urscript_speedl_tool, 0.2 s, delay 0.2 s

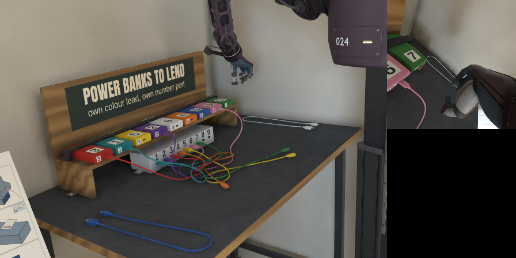R 140 284 1449, 0 100 0, 62 0 79, 15, tips 14 20 90, 14 59 92, 6 37 62, -9 34 55, -18 33 50. Base. Camera 1322, -2 29 96, 100 9 0

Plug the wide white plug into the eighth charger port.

speedl(in_tool([-0.131, 0.123, 0.063, 0.00, 0.00, 0.02]), a=5)
rq_move(210)
set_thumb([0.000, 0.000, 0.000])
set_index([0.000, 0.000, 0.000])
set_middle([0.000, 0.000, 0.000])
set_ring([0.000, 0.000, 0.000])
set_little([0.000, 0.000, 0.000])
set_base([0.000, 0.000, 0.00])
